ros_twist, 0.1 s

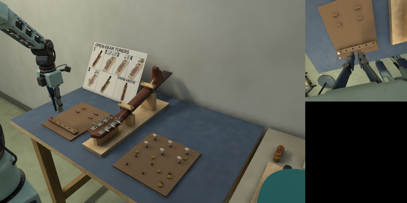R 394 362 111, 1 0 -100, 10 -99 0, 14. Base. Camera -5 -602 672, 64 59 -50, 67 -74 -2

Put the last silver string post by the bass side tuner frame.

twist: {linear: {x: -0.038, y: 0.218, z: -0.067}, angular: {x: 0.04, y: 0.07, z: -0.01}}
gripper: {position: 0.014}
cmd_vel: {linear: {x: 0.000, y: 0.000}, angular: {z: 0.00}}
